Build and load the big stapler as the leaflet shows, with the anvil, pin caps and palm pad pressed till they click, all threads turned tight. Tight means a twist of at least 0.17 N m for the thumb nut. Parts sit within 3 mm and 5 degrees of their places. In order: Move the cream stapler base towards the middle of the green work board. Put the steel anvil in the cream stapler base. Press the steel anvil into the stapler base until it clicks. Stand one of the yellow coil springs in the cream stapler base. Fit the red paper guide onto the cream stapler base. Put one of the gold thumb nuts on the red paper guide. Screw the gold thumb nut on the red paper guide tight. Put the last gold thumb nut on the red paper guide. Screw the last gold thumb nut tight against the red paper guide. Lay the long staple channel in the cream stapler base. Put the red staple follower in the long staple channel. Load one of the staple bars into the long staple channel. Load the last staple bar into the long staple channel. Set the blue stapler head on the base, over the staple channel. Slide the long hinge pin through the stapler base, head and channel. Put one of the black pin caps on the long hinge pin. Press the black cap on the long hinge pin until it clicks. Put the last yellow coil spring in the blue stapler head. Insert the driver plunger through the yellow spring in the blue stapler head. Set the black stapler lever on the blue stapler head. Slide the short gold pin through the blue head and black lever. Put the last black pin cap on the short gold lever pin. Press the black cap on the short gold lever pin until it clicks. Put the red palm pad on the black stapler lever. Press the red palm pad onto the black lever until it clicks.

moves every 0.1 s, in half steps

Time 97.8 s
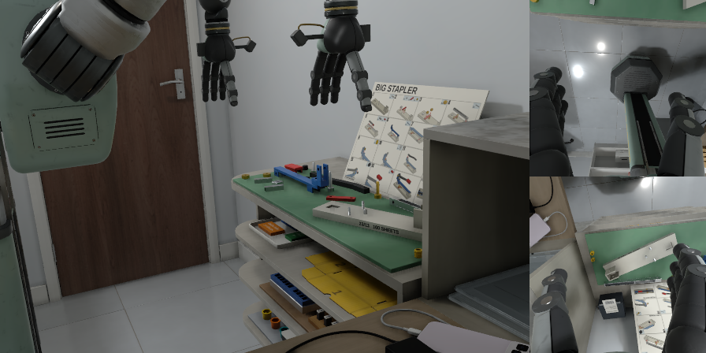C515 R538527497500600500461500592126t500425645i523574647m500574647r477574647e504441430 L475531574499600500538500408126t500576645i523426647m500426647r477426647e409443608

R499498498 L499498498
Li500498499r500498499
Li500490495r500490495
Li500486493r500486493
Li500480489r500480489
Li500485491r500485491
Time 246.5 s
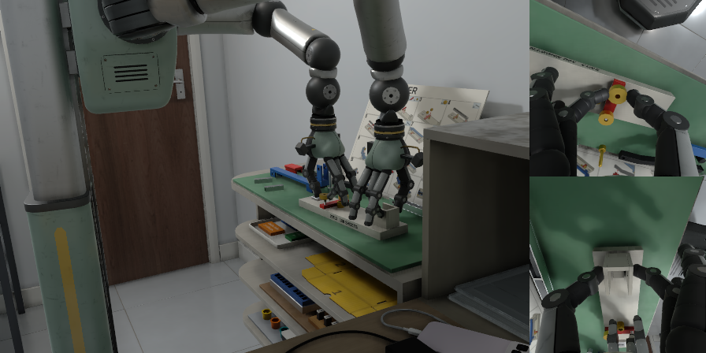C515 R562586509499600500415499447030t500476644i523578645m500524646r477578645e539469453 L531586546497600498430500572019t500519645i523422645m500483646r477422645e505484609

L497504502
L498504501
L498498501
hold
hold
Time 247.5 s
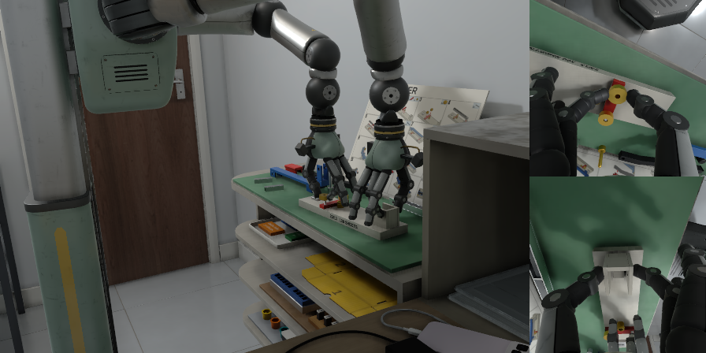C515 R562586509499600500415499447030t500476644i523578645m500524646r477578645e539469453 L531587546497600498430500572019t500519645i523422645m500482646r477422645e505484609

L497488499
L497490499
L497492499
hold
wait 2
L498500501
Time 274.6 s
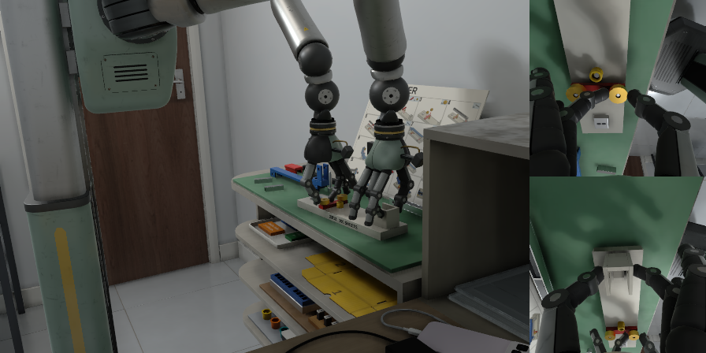C515 R562586509499600500415499447030t500476644i523578645m500524646r477578645e539469453 L531589546498600498411497455021t500521645i523414642m500482646r477421645e507462594

L498488501500464500500t500501500
L498492501501432502500t500503500i500498499m500497500r500499499
L497496502502404503500i500494496m500496500r500492496
L497500502502390503500i500489492r500486492
L497500502501388502500r500483489
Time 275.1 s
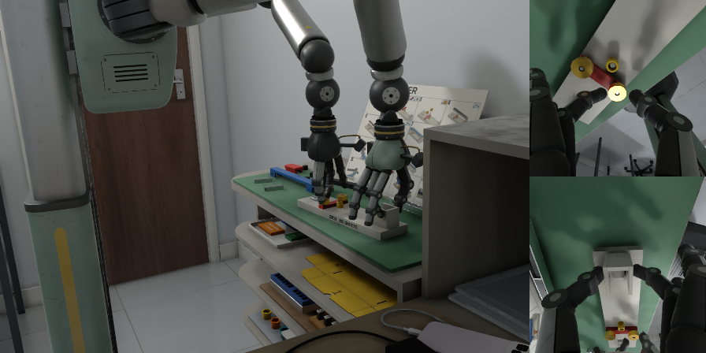C515 R562586509499600500415499447030t500476644i523578645m500524646r477578645e539469453 L531587546498600498459497409027t500524645i523410639m500479646r477414642e507467599

L497498502501388502500t500501500i500494495m500499500r500486490
L497498502502388503500i500491492m500499500r500490492
L497500499502388503500i500491493r500493495
L497500499502388503500i500491492
L498498501501388502500i500493494
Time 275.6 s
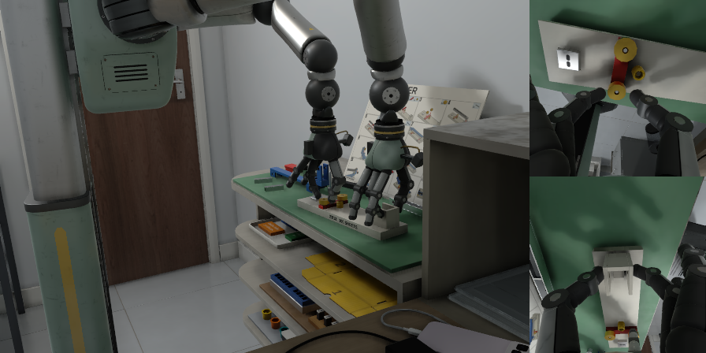C515 R562586509499600500415499447030t500476644i523578645m500524646r477578645e539469453 L531587546498600498559499419029t500524645i523400632m500477646r477399630e507477605

Re501500504 L498498501503388501500i500497497r500499499e498528511
L497498502502390503500
L497500499502388503500
L498500501502388503500
L497500502501388502500
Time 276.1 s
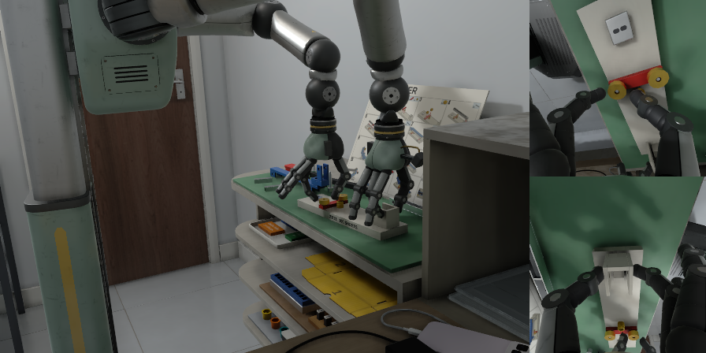C515 R562586509499600500415499447030t500476644i523578645m500524646r477578645e539469454 L531587546498600498599502510029t500524645i523398629m500477646r477398629e505485608

L497498502501388502500e500512500
L497498499502388503500e503496493
L499498498502388503500
L496500501502388503500e501506497
L497498502501388502500e502500496
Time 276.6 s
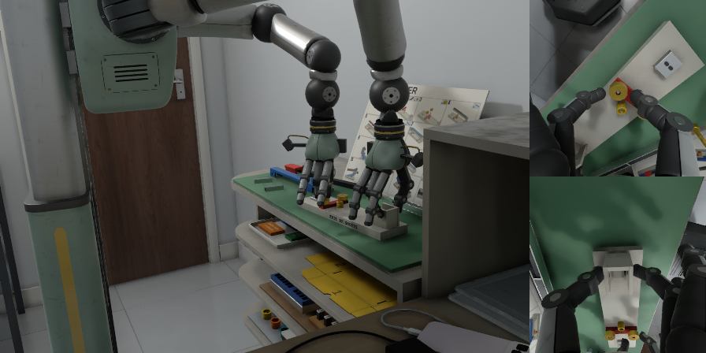C515 R562586509499600500415499447030t500476644i523578645m500524646r477578645e539469454 L531587546498600498540503592029t500524645i523397629m500477646r477398629e505487609

L498496501503390501500e502492496
L497498499502388503500e501504497
L499498498501394502500e502494496
L497500502501428502500
L497498502500462500500
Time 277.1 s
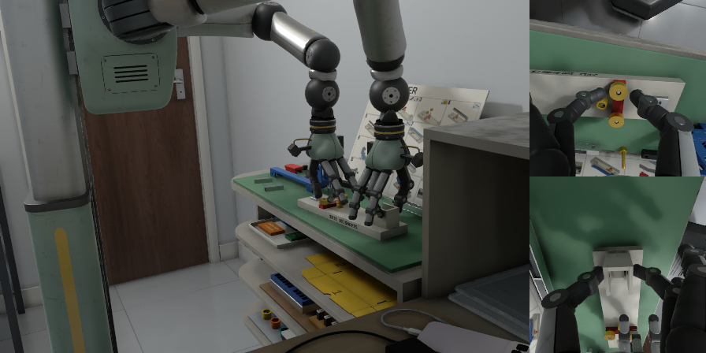C515 R562586509499600500415499447030t500476644i523578645m500524646r477578645e539469454 L531587546498600498449501586029t500524645i523397629m500477646r477398629e505486609

L498504501500472500500
L497508499500470500500
L497504499500480500500
hold
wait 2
Lt500497500m500503500
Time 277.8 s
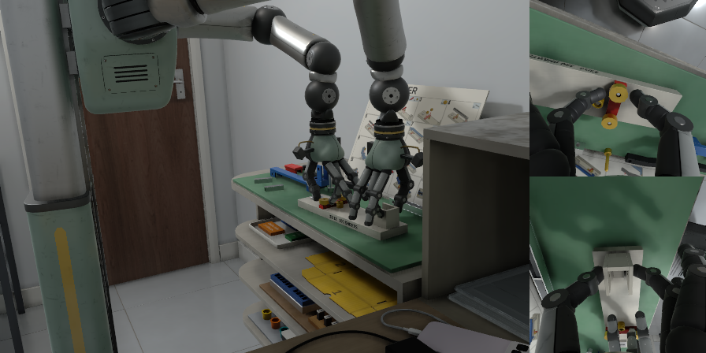C515 R562586509499600500415499447030t500476644i523578645m500524646r477578645e539469454 L531588546498600498435501576029t500524645i523397629m500477646r477398629e505489609

Lt500495500m500504500
L496498501500502500500m500504500
L496498501500504500500t500498500m500501500
L498498501500516500500t500497499i500501501m500505499r500501501
L498498501499536498500t500493497i500505504m500511496r500506505
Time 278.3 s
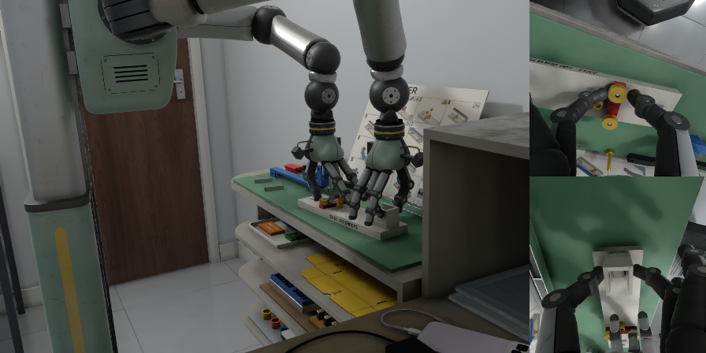C515 R562586509499600500415499447030t500476644i523578645m500524646r477578645e539469454 L531588546498600498438501578023t500521645i523397629m500480647r477398629e505488609

L497498499499568498500t500495498i500506505m500509497e504480492
L498498501499596498500t500495498i500506505m500507498r500506505
L498500501499608498500t500495498i500506505r500506505
L498500501498612497500t500493498i500506505m500508498r500507505e506466487
L497498499498612497500t500492498i500507505m500510497r500507505
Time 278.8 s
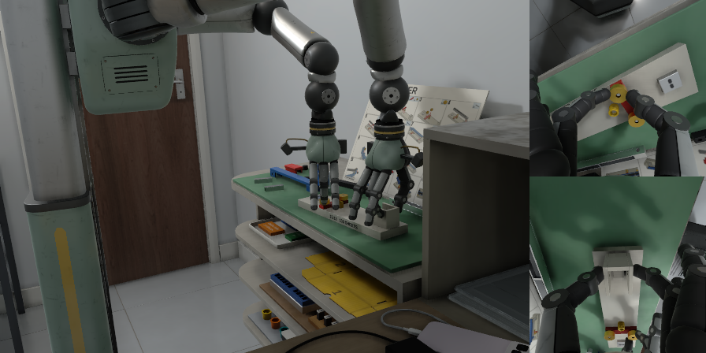C515 R562586509499600500415499447030t500476644i523578645m500524646r477578645e539469453 L531588546498600498520502598018t500519644i523406636m500483646r477407637e506481607

L497498499498612497500t500491498i500507504m500512496r500507504
L499500498498612497500t500490497i500506504m500513495r500507504
L499500498499612498500t500489496i500507504m500514494r500506503e505468482
L499500498499614498500i500507504r500506503
L499500498498612497500i500504502m500512495r500506503
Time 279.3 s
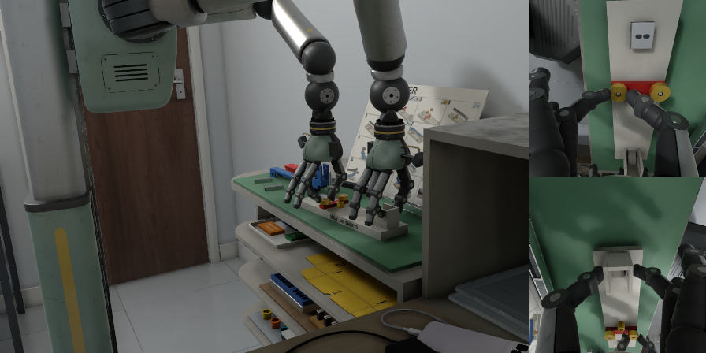C515 R562586509499600500415499447030t500476644i523578645m500524646r477578645e539469454 L531588546498600498591502541016t500519644i523415642m500485645r477416642e507472602

L497500499496612498500t500495498m500506498r500503501e502466477
L496500498496612498500t500496499i500498498m500504499r500497498
L496500498498612497500i500495497r500493496
L496500498498612497500i500493496r500492496e501492487
L497500499499612498500i500494496m500506498r500493497e502508499
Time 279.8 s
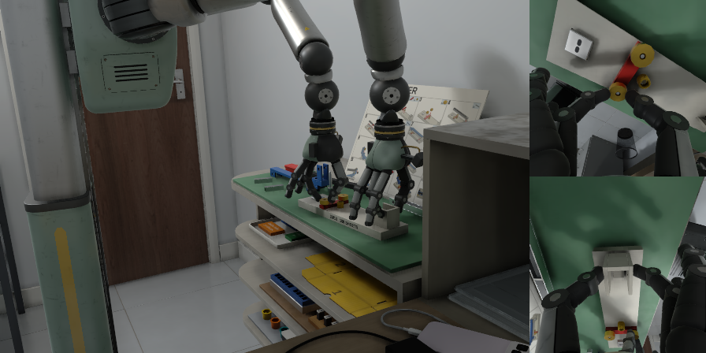C515 R562586509499600500415499447030t500476644i523578645m500524646r477578645e539469454 L531588546498600498575500433018t500518644i523414641m500483646r477414641e507465597

L497500499498612497500t500497499i500496497r500495498e501504497
L497500499498614497500i500497498e501502497
L497500499498612497500r500497497e501508502
L497500499498612497500r500495496e501500497
L497500499498610497500e501502497
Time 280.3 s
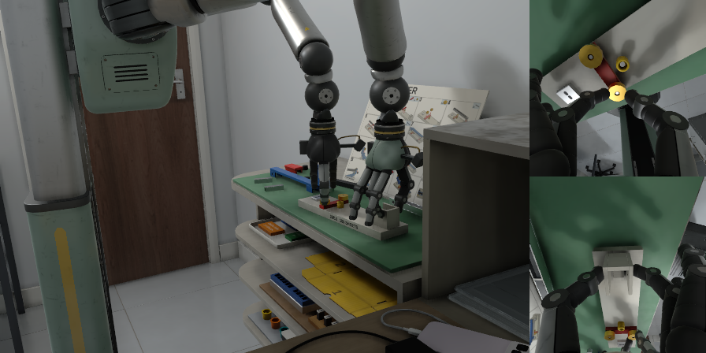C515 R562586509499600500415499447030t500476644i523578645m500524646r477578645e539469454 L531588546498600498480497402018t500518644i523409638m500482646r477409638e507464597

L497500499498612497500
L499500498499608498500
L499500498499590498500
L497500499499562498500
L497500499499532498500
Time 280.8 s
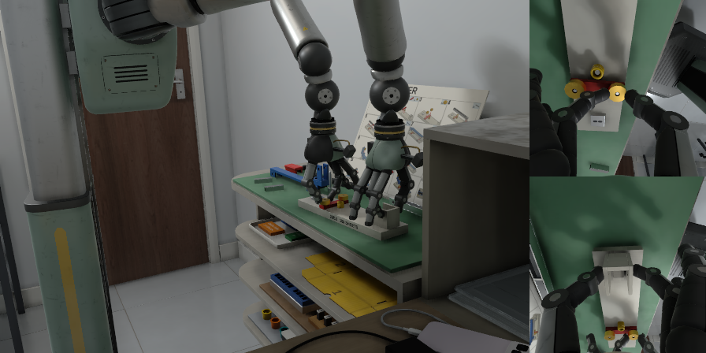C515 R562586509500600500415499447030t500476644i523578645m500524646r477578645e539469454 L531588546498600498412497452018t500518644i523409638m500482646r477407637e507460592

Lm500507498
hold
hold
L498498501500500500500
hold
hold
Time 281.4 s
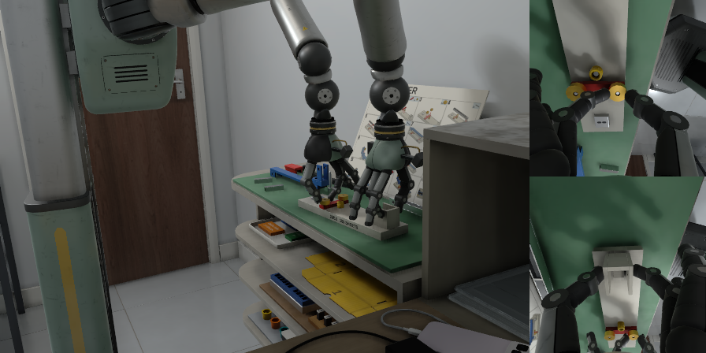C515 R562586509499600500415499447030t500476644i523578645m500524646r477578645e539469453 L531588546498600498410498457017t500518644i523409638m500483646r477407637e507459592

hold
L498498501500500500500
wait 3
L497500499t500498500m500505499r500498498
L496502498499498498500t500499500m500501500r500499500
Lt500501500m500499500
L496500498498496501500r500499499
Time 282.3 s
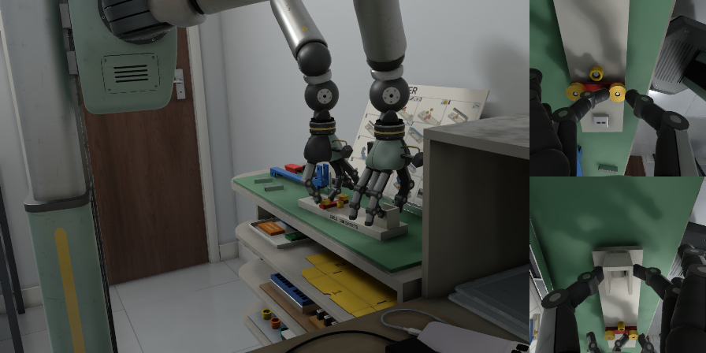C515 R562586509499600500415499447030t500476644i523578645m500524646r477578645e539469453 L531588546499600498410498456018t500518644i523409638m500482646r477407637e507460592

L497494499498482501500t500501500
L498490501500464500500t500502500m500500499
L497492502501434502500t500503500m500498500
L497496502502404503500t500504500i500496498m500497500r500498498
L497498502502392503500i500493495m500497501r500494495
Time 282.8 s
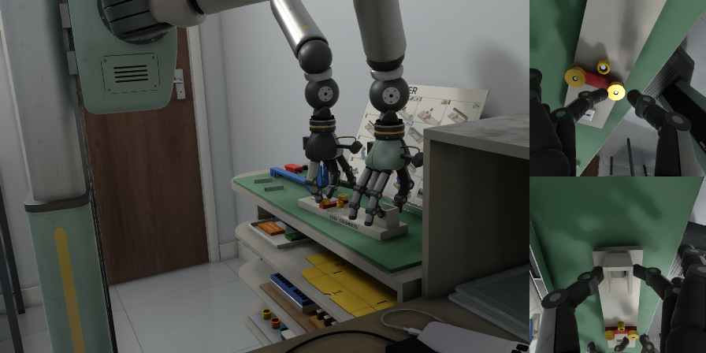C515 R562586509499600500415499447030t500476644i523578645m500524646r477578645e539469454 L531587545498600498433497425023t500521644i523409638m500480646r477407637e507463596

L497498502501388502500t500503501i500492494r500493494
L498498501501388502500m500498501r500493495
L498500501502390503500i500497498m500499500
L498500501502388503500t500501500i500496496m500499500e499530517
L497498502502388503500i500496496r500499499
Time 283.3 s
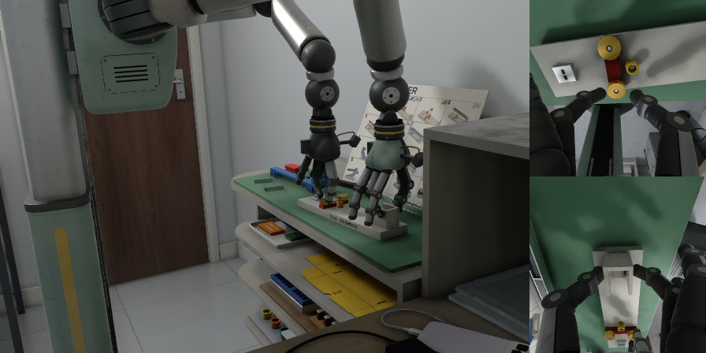C515 R562586509499600500415499447030t500476644i523578645m500524646r477578645e539469454 L531587545498600497531498405029t500524645i523402633m500478647r477398630e507472603

L497498502504388502500
L498500501503390501500
L497500499501390502500
L497498502502388503500
L497498502502390503500e499530506
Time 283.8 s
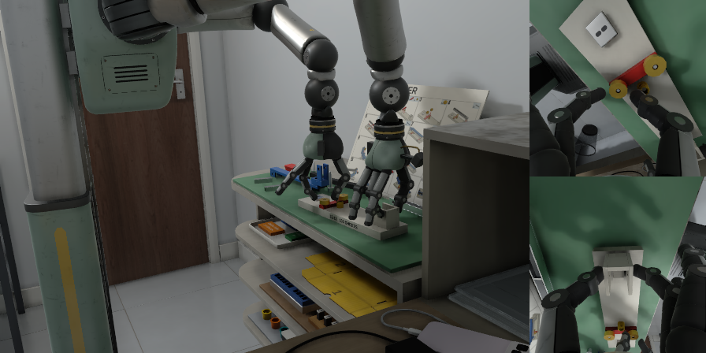C515 R562586509499600500415499447030t500476644i523578645m500524646r477578645e539469454 L531587546498600498599502489030t500525645i523398629m500477647r477398629e506481607

L497500499501388502500
L498500501501388502500
L497498502502388503500e498520501
L498498501502388503500e501504497
L499498498501392502500e502500496
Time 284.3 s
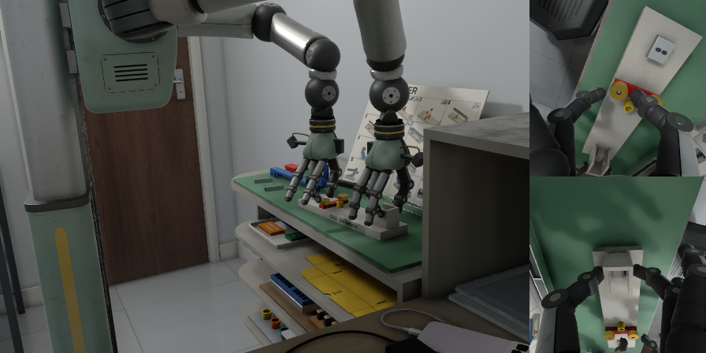C515 R562586509499600500415499447030t500476644i523578645m500524646r477578645e539469454 L531587546498600498559503581030t500525645i523398629m500477647r477398629e505487609

L497498499501412502500e502496496
L496498501501436502500e502492496
L498506501501452502500
L498512501501462502500
L498508501500478500500
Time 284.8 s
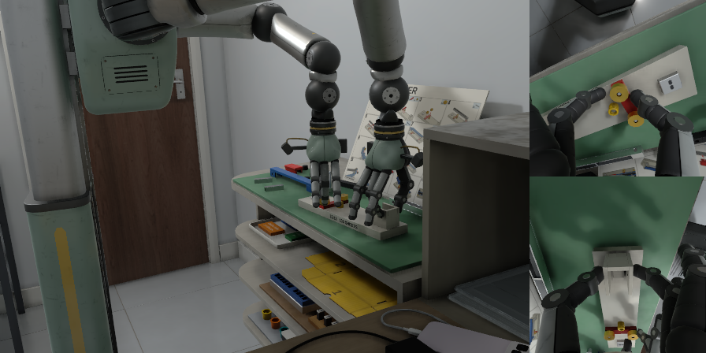C515 R562586509499600500415499447030t500476644i523578645m500524646r477578645e539469453 L531588546498600498503502600030t500525645i523398629m500477647r477398629e505488609

hold
hold
hold
Lt500496500m500504500
L497498499500502500500t500495500m500505500
Lt500495500m500505500
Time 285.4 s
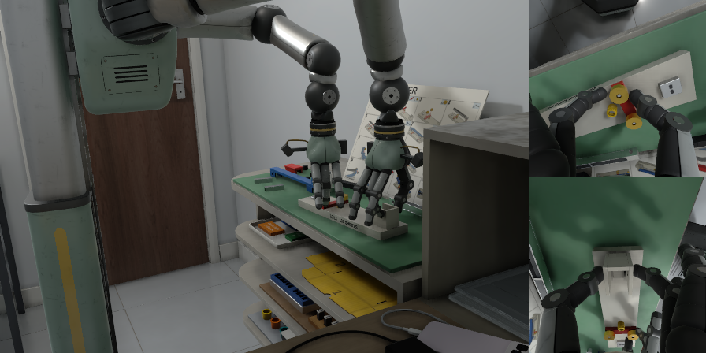C515 R562586509499600500415499447030t500476644i523578645m500524646r477578645e539469453 L531589546498600498500502600025t500523645i523398629m500480647r477398629e505488609

L498498501500504500500t500499500m500502500
L498498501499516498500t500496498i500502502m500506497r500502502
L497498499499534498500t500492497i500505504m500512495r500506505
L497498499499568498500t500489496i500506505m500515494
L497498499499598498500i500506505r500506505
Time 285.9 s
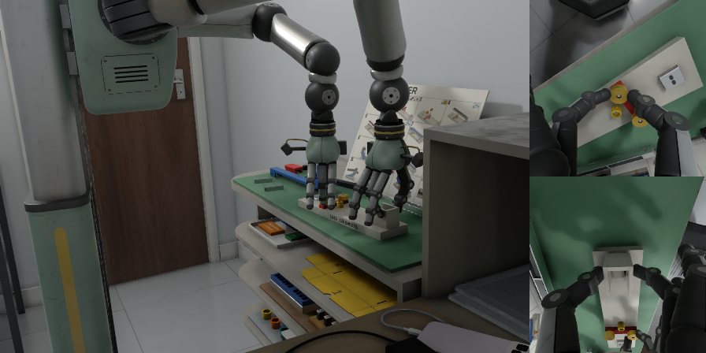C515 R562586509499600500415499447030t500476644i523578645m500524646r477578645e539469453 L531589546498600498528503596019t500521644i523402633m500484645r477402633e505486608

L498498501498610497500t500488496i500506505m500514495r500506505e507464486
L498498501498610497500i500507505r500507505
L499496498498612497500i500507504r500507505
L499496498498614497500i500507504m500515494r500505504
L499498498498612497500i500507504r500506503
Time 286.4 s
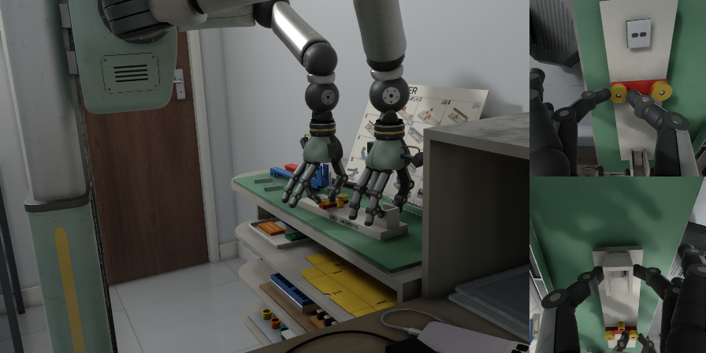C515 R562586509499600500415499447030t500476644i523578645m500524646r477578645e539469454 L531589546498600498597502525018t500520644i523412639m500484646r477410639e507477605

L499498498498612497500i500507504r500503502e504464481
L498496497498612497500i500507504r500499500
L498496497498614497500i500507503
L498498497498612497500
L497498499498612497500r500500499
